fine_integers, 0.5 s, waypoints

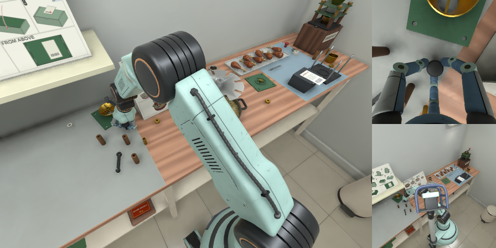R 611 152 33, 28 16 -95, 0 -99 -17, 29, tips 0 -20 147, 21 12 147, -19 11 146. Base. Head -32 52. Camera 36 170 670, 52 -33 -79, -53 -85 0
61108,15195,3251,-29471,343,-4219,2859,0,-2044,14657,2065,1212,14651,-1947,1128,14643,0,0,0,-5578,9065

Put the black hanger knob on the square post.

60640,14343,5096,-29471,343,-4220,1359,0,-1488,14450,1576,909,14462,-1470,841,14456,17,0,0,-5571,9064
